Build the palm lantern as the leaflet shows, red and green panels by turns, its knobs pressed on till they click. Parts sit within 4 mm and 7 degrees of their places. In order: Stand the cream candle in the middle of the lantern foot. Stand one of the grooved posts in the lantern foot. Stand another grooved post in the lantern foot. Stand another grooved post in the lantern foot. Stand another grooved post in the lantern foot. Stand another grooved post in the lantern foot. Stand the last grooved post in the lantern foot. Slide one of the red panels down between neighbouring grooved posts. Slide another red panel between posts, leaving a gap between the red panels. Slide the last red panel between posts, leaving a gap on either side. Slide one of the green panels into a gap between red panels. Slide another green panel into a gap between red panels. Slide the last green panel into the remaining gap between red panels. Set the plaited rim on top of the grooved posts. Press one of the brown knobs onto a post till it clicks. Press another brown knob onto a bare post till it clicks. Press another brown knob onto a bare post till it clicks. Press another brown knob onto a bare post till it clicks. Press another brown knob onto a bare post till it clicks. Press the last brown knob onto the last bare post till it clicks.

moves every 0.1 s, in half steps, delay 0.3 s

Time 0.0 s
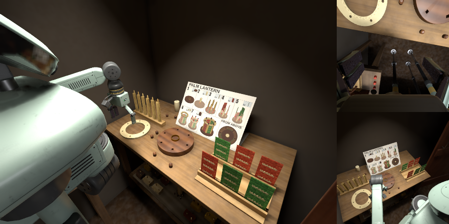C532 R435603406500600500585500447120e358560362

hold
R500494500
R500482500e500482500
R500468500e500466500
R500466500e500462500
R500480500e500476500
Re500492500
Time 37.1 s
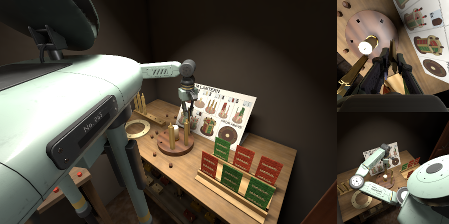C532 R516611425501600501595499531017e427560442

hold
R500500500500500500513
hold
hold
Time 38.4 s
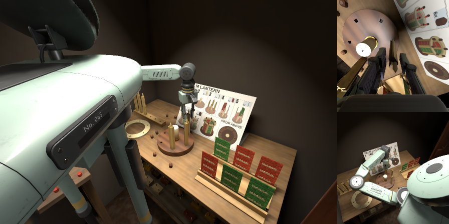C532 R516610425501600500595499531032e427559441

R419482573498484502500
R415494575500482500500
R415496575502482500500
R413494577500482502500
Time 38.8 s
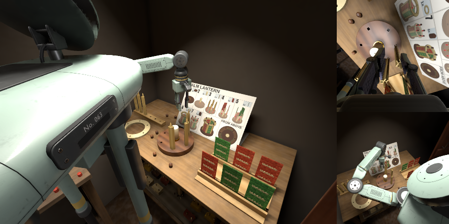C532 R507600433501600500593499538034e418557439

R417494575500482502500
R417494577500482502500
R415494577500482502500
R415494575500484502500
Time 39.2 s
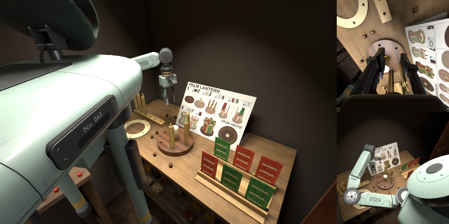C532 R489599449501600500587499549034e402560435

R415494577502482500500
R417494575502482500500e468476470
R415494577502482502500e474470470
R415494575500484502500e484484482
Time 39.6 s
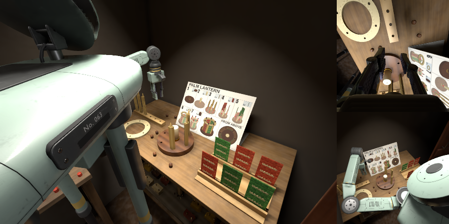C532 R469598467500600499580500561034e390562430

R419498573500484500500
R433510561502486500500
R455520541502490502500
R476516522
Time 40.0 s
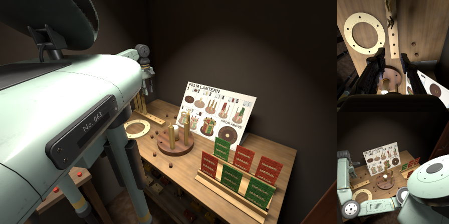C532 R454596481500600499572500569034e386559426

R494506508
hold
hold
hold
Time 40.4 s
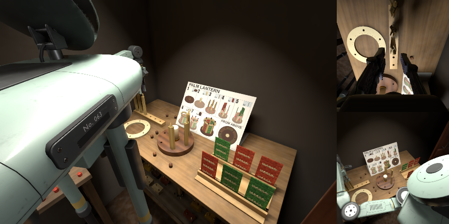C532 R443599490500600499567500574034e385561426

hold
R500518500
R500538500500498500500
R500554500
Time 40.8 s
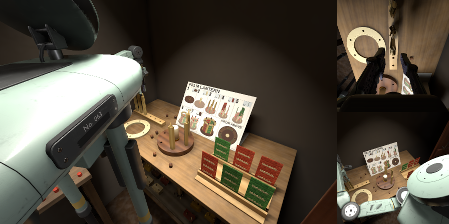C532 R443599490500600500567500574034e385560426

R500556500
R500554500
R500544500
R500526500
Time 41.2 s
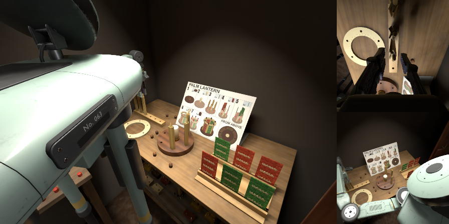C532 R444607491500600500566500575034e383564426

hold
hold
hold
R500500500500500500466
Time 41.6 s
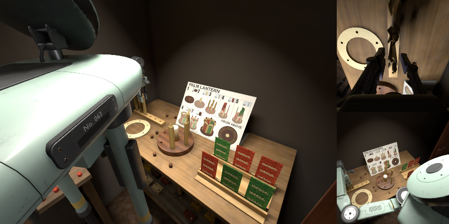C532 R443615490500600500566500575034e382568426

hold
hold
hold
hold
hold
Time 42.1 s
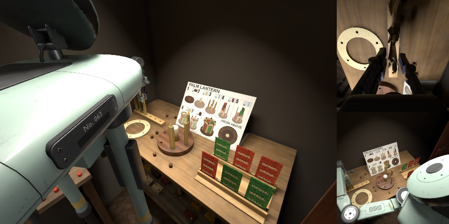C532 R443615490500600500566500575024e382568426

hold
hold
hold
hold
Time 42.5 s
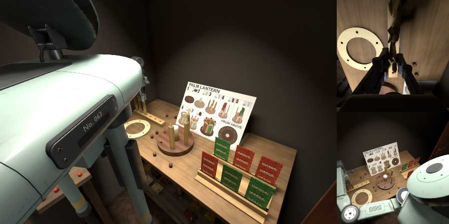C532 R443615490500600500566500575017e382568426

R500472500
R504444498
R516436486500496500500
R532450472500492500500
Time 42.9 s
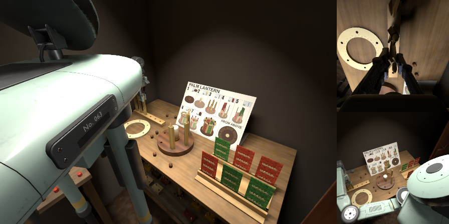C532 R443614490500600500566500575017e382568426

R551482453500486500500
R569508439500482500500
R579514429500480500500
R581504427500478500500
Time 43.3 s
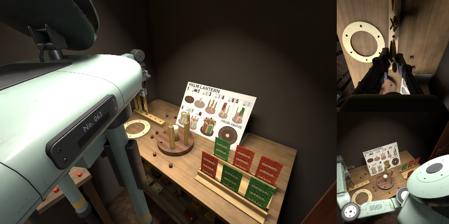C532 R449603485500600500562500578017e384561426

R583496427498478498500
R581496429498480498500
R583496427500480498500
R581494427500478500500
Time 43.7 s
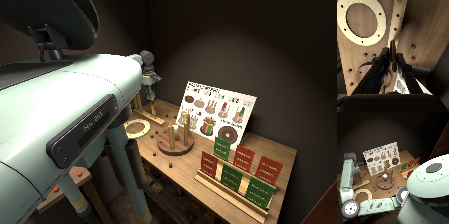C532 R464605472499600501551500586017e387559426

R581494427500478498500e548490521
R583494427498478498500e554504529
R583496427498478498500e558498527
R579500431500480500500e562498527
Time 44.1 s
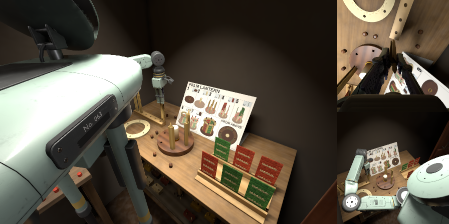C532 R480604457499600501537499593017e394554429

R561512445500484500500e552516527
R541524461500490498500e534524521
R520520482498494498500e516516512
hold
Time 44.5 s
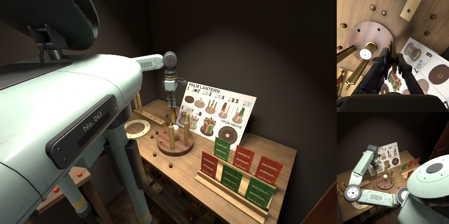C532 R497603442500600501524499597017e406553434

R500500500500500500500
hold
hold
R498508500
R498516502498500500500
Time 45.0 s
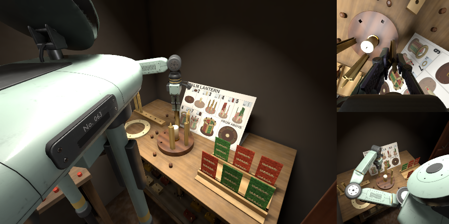C532 R501607439500600501520499598017e411557437

R498524502
R500526502
R500530500
R500528500
